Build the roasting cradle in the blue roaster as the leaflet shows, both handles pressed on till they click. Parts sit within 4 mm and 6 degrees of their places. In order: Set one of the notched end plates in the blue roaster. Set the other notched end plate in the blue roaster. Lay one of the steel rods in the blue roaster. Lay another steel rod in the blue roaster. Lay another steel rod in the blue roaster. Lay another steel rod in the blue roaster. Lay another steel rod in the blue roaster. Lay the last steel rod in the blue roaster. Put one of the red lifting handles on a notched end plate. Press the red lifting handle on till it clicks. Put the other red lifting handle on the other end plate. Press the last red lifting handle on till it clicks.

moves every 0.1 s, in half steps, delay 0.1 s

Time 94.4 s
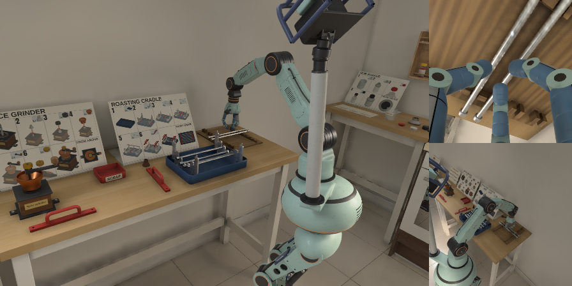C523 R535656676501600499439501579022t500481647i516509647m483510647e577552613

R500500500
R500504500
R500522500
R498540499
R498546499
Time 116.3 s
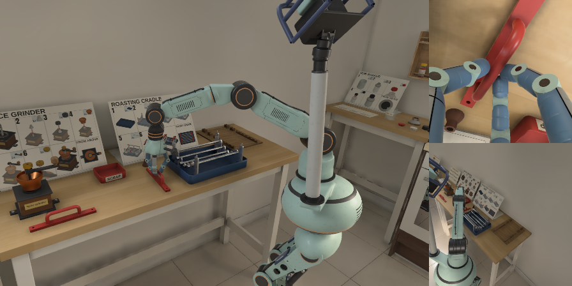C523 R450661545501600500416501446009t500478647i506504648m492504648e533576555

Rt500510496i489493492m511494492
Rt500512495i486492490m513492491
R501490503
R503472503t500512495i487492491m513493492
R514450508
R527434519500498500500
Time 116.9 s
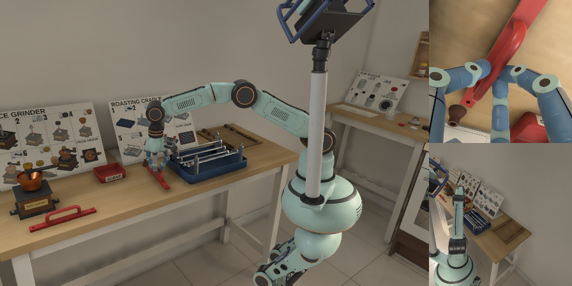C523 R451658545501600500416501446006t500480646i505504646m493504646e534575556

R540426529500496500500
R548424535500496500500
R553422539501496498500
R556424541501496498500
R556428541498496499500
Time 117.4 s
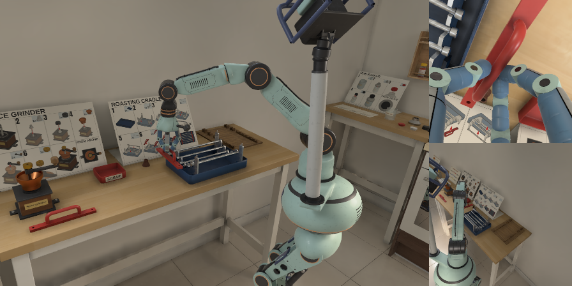C523 R463637554500600500418500443006t500480646i505504646m494504646e546557560

R558434541498494499500
R553450539501494498500
R543474530
R526490520501498498500
hold
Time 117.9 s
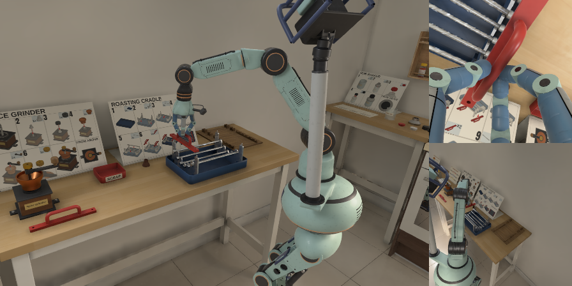C523 R477625564500600500420500440006t500480646i505504646m494504646e561543565

R502500501
hold
hold
R498508499503500497500
R498516499505500494500
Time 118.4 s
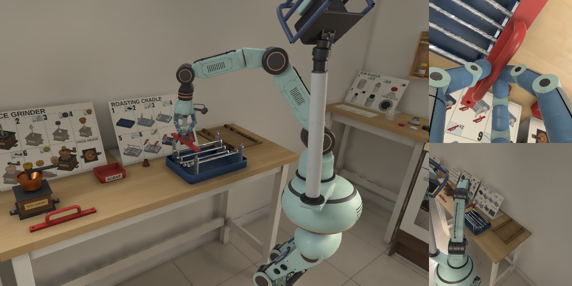C523 R477625565501600500421501439006t500480646i505504646m494504646e562542566

R499520497505498494500
R499520497504498495500
R500524500503500497500
R500524500
R500514500
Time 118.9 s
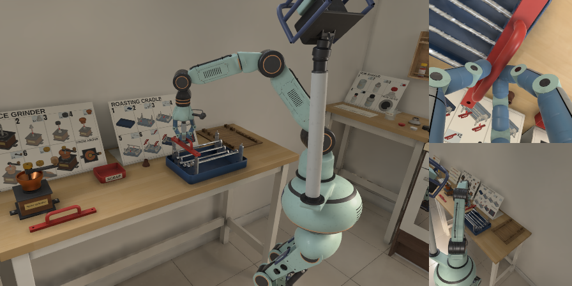C523 R477631565505600504421507439006t500480646i505504646m494504646e558545565

R502504501
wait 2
Rt500508497i490494494m510494494
Rt500503499i497498498m503498498
Rt500499500i501501500m499501500
Rt500497500i503501500m497502500
Rt500495500i504502500m496502500
Rt500493500i512506500m490505500
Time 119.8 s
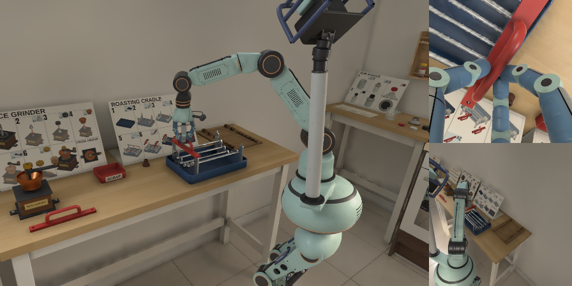C523 R477632565505600504421507439010t500479647i506505647m492505646e558546565

Rt500496500i513506500
Rt500502500i510504500
R500498500t500505500i504502500
R498486499t500505500
R500474500499500502500m499501500
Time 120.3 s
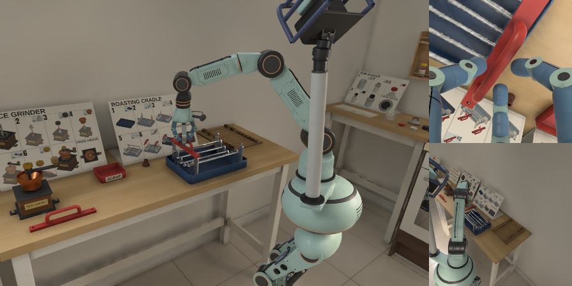C523 R477632565505600504421507439028t500476647i519511646m482510646e558545565

R506474505496502505500
R511480509492502507500
R507490508
hold
hold
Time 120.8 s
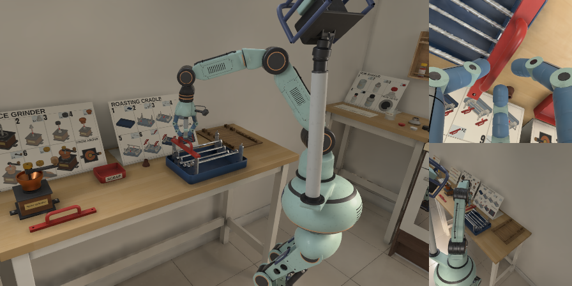C523 R478626566501600500420501439027t500479647i518511646m482511646e562542566

hold
hold
Rt500505500i496498500m504498500
hold
Rt500505500i496497500m504498500
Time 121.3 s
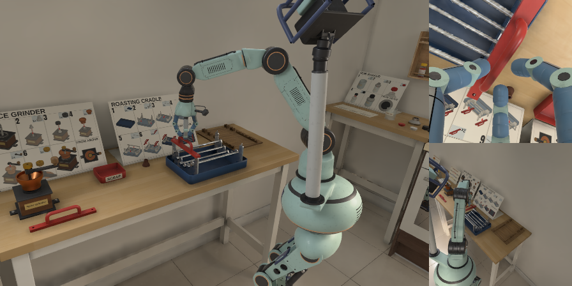C523 R478626566501600501420501439026t500480647i518511646m482511646e562542566

Rt500505500i496497500m504497500
Rt500505500i496497500m504497500
Rt500505500i496498500m504497500
Rt500505500i496498500m504498500
Rt500505500i496498500m504498500
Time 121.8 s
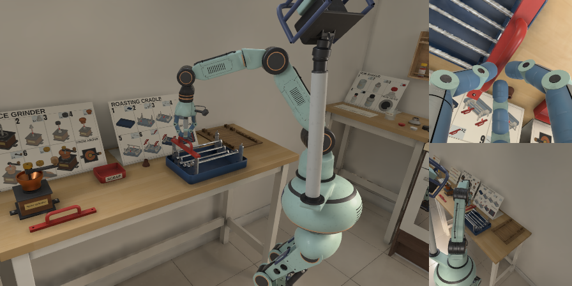C523 R478626566501600501420501439010t500488647i512507647m488507647e562542566

Rt500505500i496497500m504498500
Rt500505500i495497500m504497500
R500506500i495497500m505497500
R499516502499500502500t500502499i498499499m502499499
R499522502t500506497i494496496m506496496
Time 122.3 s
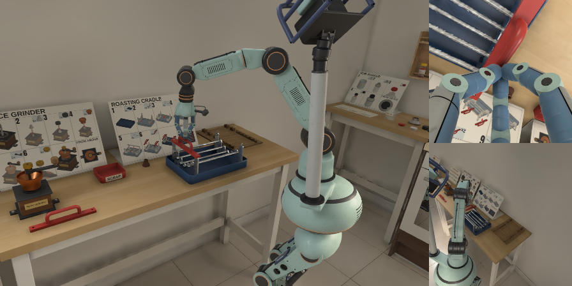C523 R478627566501600501420501439000t500493648i507505648m492505647e562542566

R499522502i494497496
R499528502m506497497
R498534504i494497498m506497498
R498536504t500508496i491496496m508495496
hold
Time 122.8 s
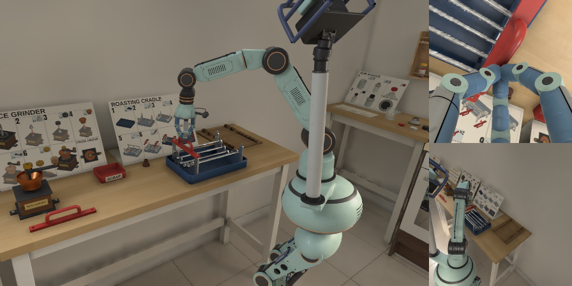C523 R478629566499600500420499439000t500494647i507503646m493504646e562542566

hold
R499514502t500506497i493497497m507496497
R499496502t500498499i500501500m499500499
R499492502t500488499i509506500m491505500
R500494500t500485499i512507500m488506500
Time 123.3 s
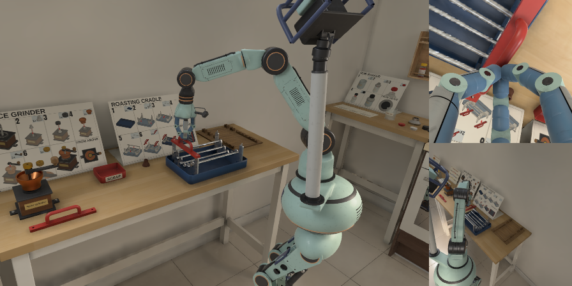C523 R478628566501600500420500439001t500492647i507504646m493505646e562543566

R496506498t500488500
R493518497
R493524497i502501501
R498522499
R500514500
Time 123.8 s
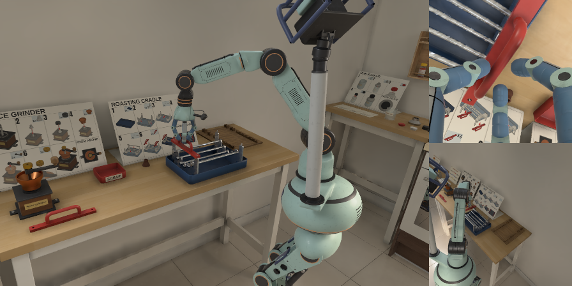C523 R477632565501600500420501439026t500479646i519511646m482510646e560544566

R500504500499500502500
hold
hold
Rt500505500i495497500m504498500
hold
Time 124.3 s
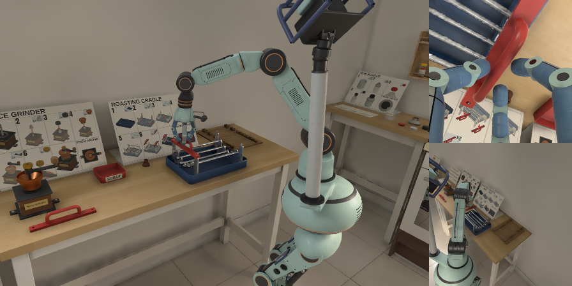C523 R477633565500600500420500439026t500479646i518511647m481510646e560544566

Ri495497500m504498500
Rt500498500i495497500m504498500
Rt500498500i495497499m504498500
Ri494497499m504497500
Ri495497499m504497500
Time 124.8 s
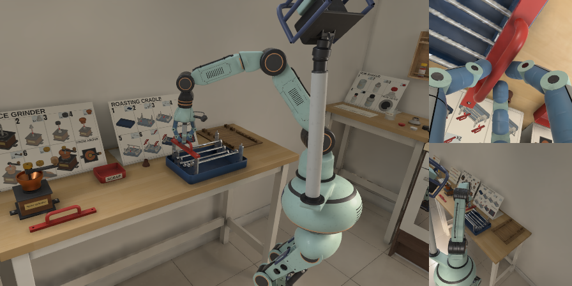C523 R477633565500600500420500439016t500480647i511507647m487507647e560544566

Ri495497500m504497500
Ri496497500m505497500
Ri495497500m505497500
Ri496497499m505497499
Rt500504498i496497497m504498497
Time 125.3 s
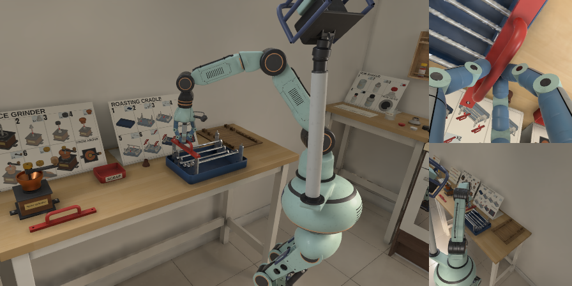C523 R477633565500600500420500439009t500479647i507505648m492505648e560544566

Rt500508497i491494494m508495494
Rt500512495i487492490m513492491
Rt500512495i486491490m514492491
R502496501
R500492500
R500492500
hold
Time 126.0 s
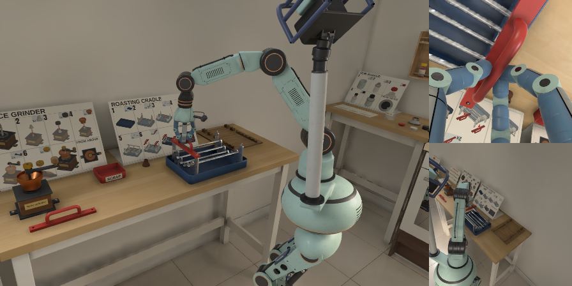C523 R477632565500600500420500439006t500481646i505504646m494504646e560544566

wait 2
Rt500508496i493495494m507496494
Rt500501499i505502499m495502499
Rt500496500i514507500m487507500
Rt500496500i515507500m487507501
Rt500496500i515507501m488506501
Rt500498500i506503501m495503501
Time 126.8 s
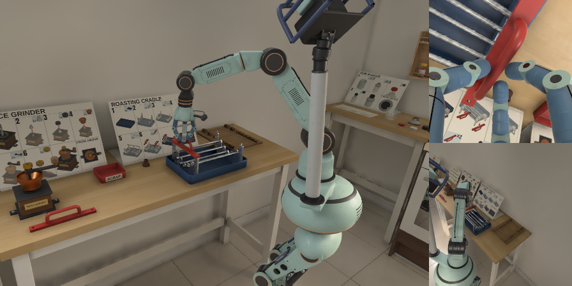C523 R477632565500600500420500439022t500478646i515509646m485509646e561543566

R500500500
R500496500t500501500i499500500
R500480500
R501462498
R501452498
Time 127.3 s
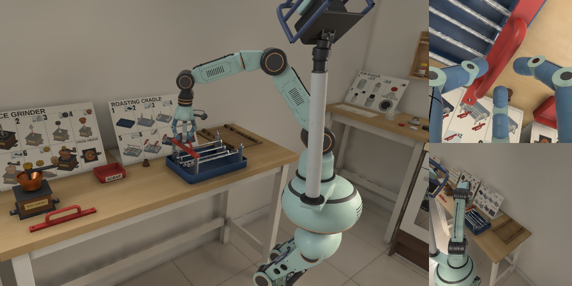C523 R477630565500600500420500439031t500477646i521512647m480512647e561543566

R500454500
R500472500
hold
hold
hold
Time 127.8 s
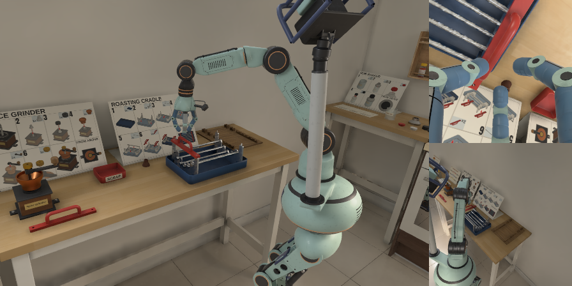C523 R477621565500600500420500439031t500477646i520512646m480512647e563542566

B500501500
B501503500
R500500500 B501507500
B502510500
B502513500
B503517500
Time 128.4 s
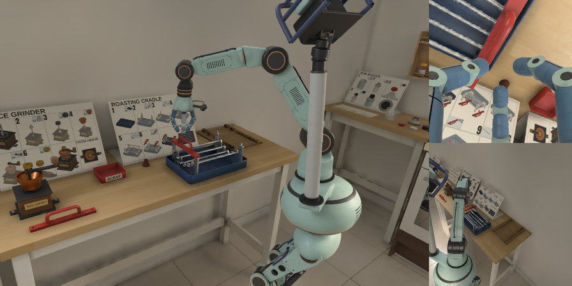C523 R475621563500600500420500439031t500477646i520512646m480512647e561542564

B503520500
B504523500
B505525501
B505528501
B505530500
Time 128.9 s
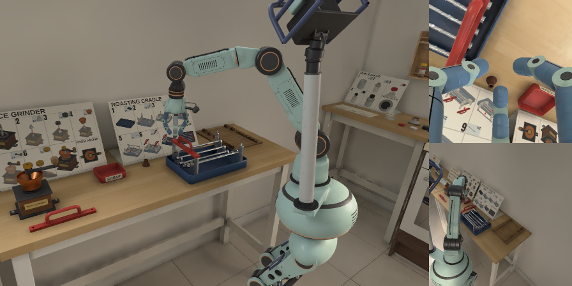C523 R467621555500600500420500439031t500477646i520512646m480512647e553542555

B505533500
B506535500
B506536500
B507537500
B507537501
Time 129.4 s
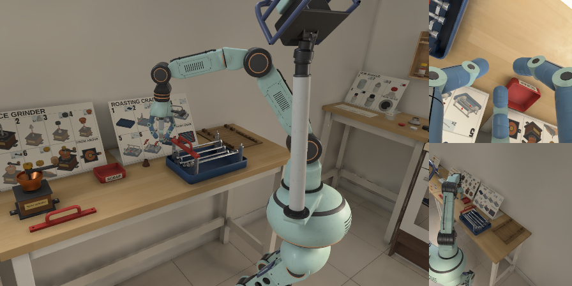C523 R455621541500600500421500439031t500477646i520512646m480512647e541542542

B507538501
B506539500
B506539500
B507538500
B507538501
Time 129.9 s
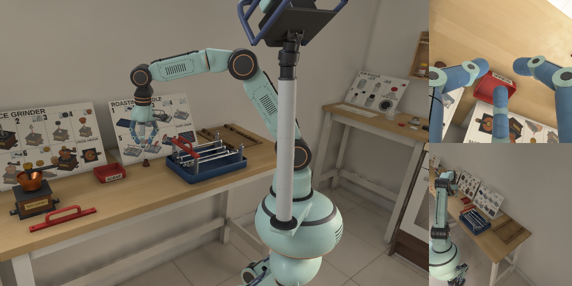C523 R441621525500600500421500439031t500477646i520512646m480512647e526542526

B506537501
B506536500
B506534500
B506532500
B505529500
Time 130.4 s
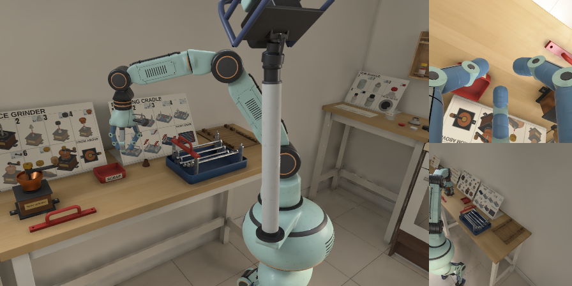C523 R427621510500600500421500439031t500477646i520512646m480512647e512542511

B505527500
B504525501
B504523501
B503520500
B503517500
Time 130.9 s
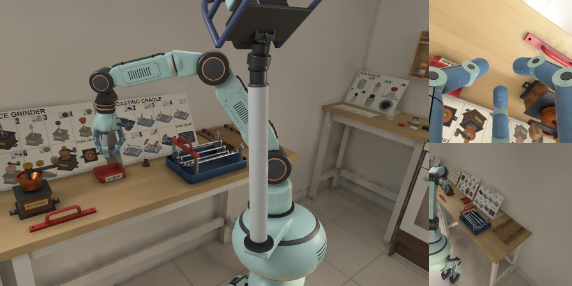C523 R417621499500600500421500439031t500477646i520512646m480512647e502542500

B502513500
B502510500
B501506500
B501503500
hold
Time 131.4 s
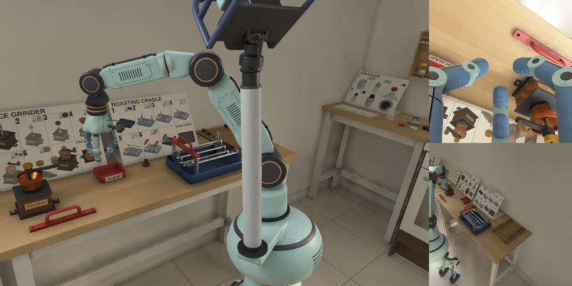C523 R412621494500600500421500439031t500477646i520512646m480512647e498542495

hold
hold
hold
R495490496500492500500
R489482491500482500500
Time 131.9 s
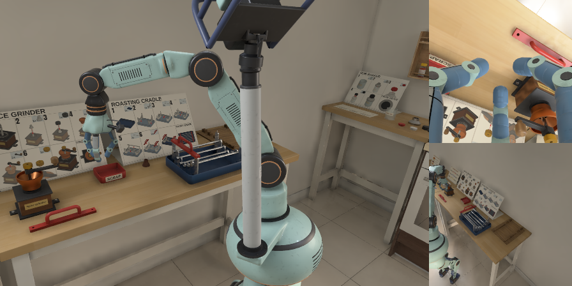C523 R412621494500600500421500438031t500477646i520512646m480512647e498542495

R485484484500474500500
R481490483500468500500
R481496483500466500500
R480500482500464500500
R480500480500466500500
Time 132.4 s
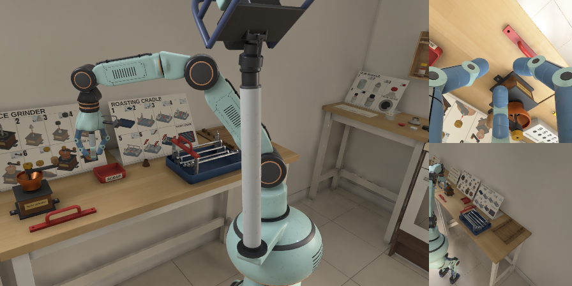C523 R407617489500600500441500419031t500477646i520512646m480512647e494544493

R480502480500466500500
R480504482500464500500
R480506482500464500500
R480506480500466500500
R480510480500464500500
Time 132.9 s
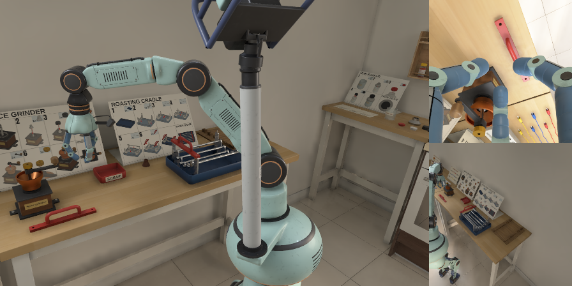C523 R402618484500600500471500404031t500477646i520512646m480512647e489549491

R480512482500464500500
R481512483500466500500
R481514483500466500500
R480514482502466501500
R479518479502466501500
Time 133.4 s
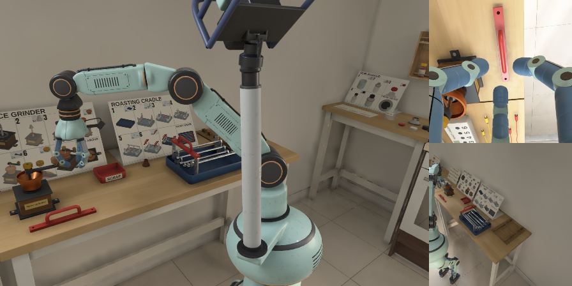C523 R396622479501600500505500400031t500477646i520512646m480512647e483554488

R480520480500464500500
R480526482500464500500
R480528482500466500500
R480534480500466500500
R480542480500464500500
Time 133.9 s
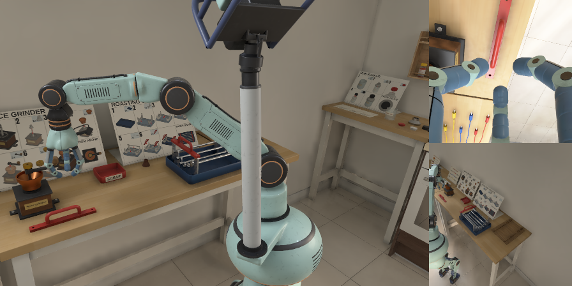C523 R391628474501600501537500407031t500477646i520512646m480512647e477562485

R480556482500466500500
R483566484499470502500
R487566490499480502500
R494552495500490500500
R498530499
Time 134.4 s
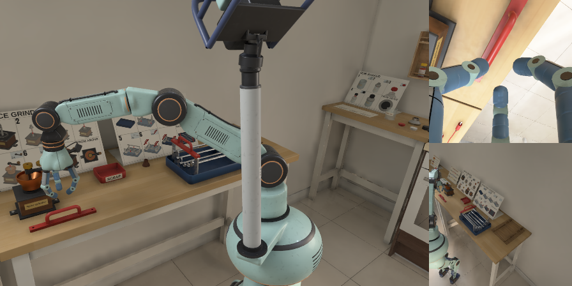C523 R387644470501600501560500420031t500477646i520512646m480512647e471570483

hold
hold
hold
R500522500
R500544500499500502500
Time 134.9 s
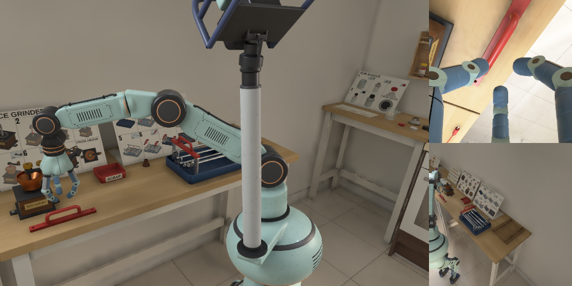C523 R387647470501600501561500420031t500477646i520512646m480512647e471571482

R500552500
R501546498
R501544498
R500538500
R500522500
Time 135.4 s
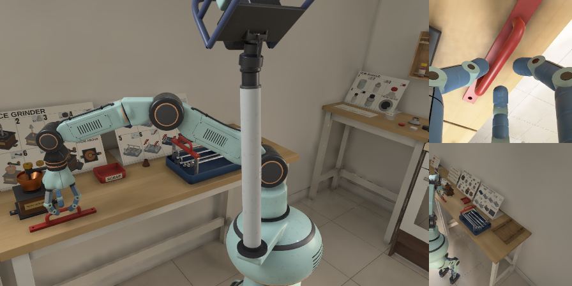C523 R387660469501600500561500420031t500477646i520512646m480512647e469574483

hold
hold
hold
Rt500505500i496498500m504497500
hold
Ri496498500m505497500
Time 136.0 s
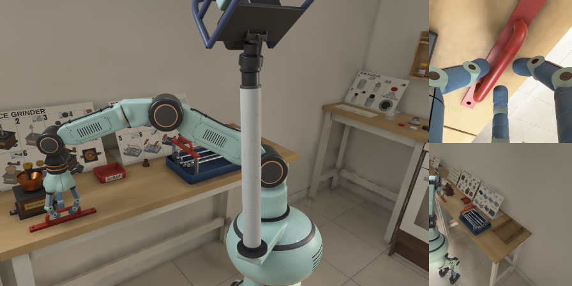C523 R387662469501600500561500420027t500479646i519511647m481511647e469575483

Rt500499500i496497500m505497500
Rt500499500i496497500m505498500
Ri496497500m505497500
Ri496498500m505497500
Ri496498500m505497500
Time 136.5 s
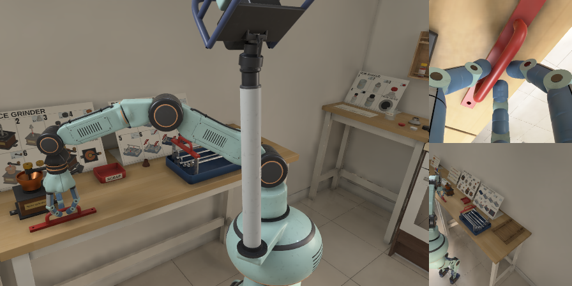C523 R387662469501600500561500420017t500480647i513508647m488507647e469574483

Ri496498500m505497500
Ri495497500m506497499
Ri495497500m506496499
Ri495497500
Ri498499499m502498499
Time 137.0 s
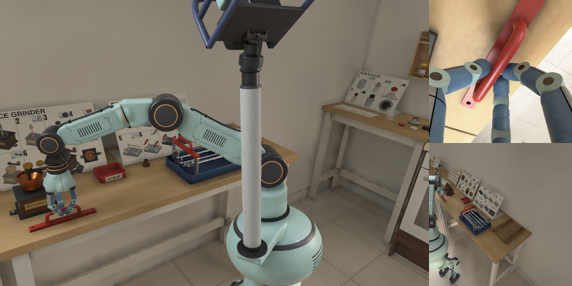C523 R387662469501600500561500420009t500479647i508505647m494505648e469574483

Rt500506498i494496496m507495496
Rt500510496i489493492m512492492
Rt500513494i486492490m515491489
R500496500t500512495
R501478503t500512495i486492491m514491490
R505456504500502500500
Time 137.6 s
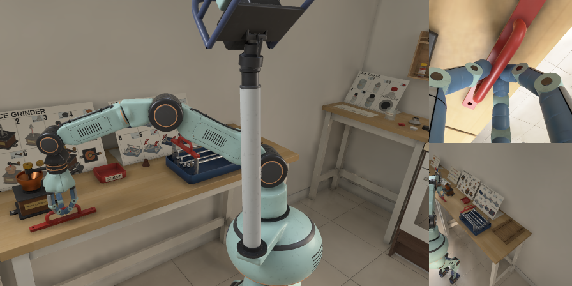C523 R387661469501600500561500420006t500481646i506504646m495504647e469574483

R517434516500506500500
R534422531500510500500
R549422546500516500500
R560432556500520500500
R568440563501522498500
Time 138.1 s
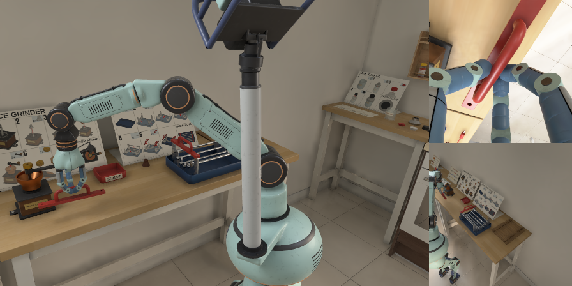C523 R395643477500600500552500415006t500481647i506504646m495503647e477561486

R570448564501522498500
R573452568501522498500
R575456571501524498500
R575462571501524498500
R577464572500524500500
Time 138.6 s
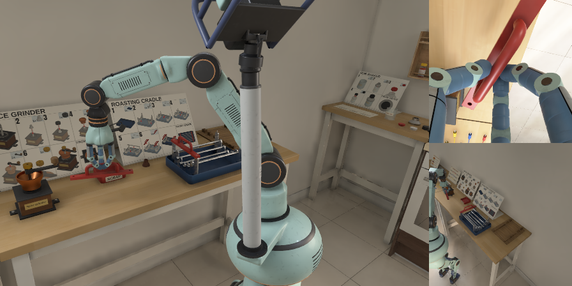C523 R415629496500600500533500406006t500481647i506504646m495503647e496543495

R577468572501524498500
R578468575501526498500
R577472572501524498500
R577474572501524498500
R578476575501526498500
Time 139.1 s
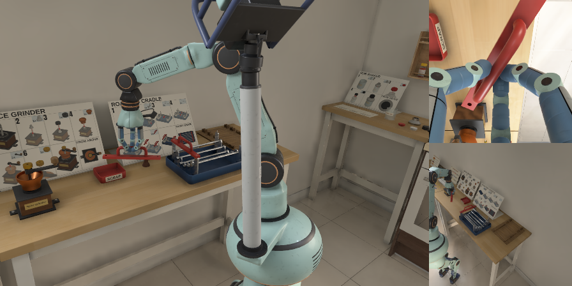C523 R436621516500600500510500401006t500481647i506504646m495503647e516532500

R578478575501526498500
R578480575501524498500
R580480576501526498500
R580482576503526499500
R580484576503524499500
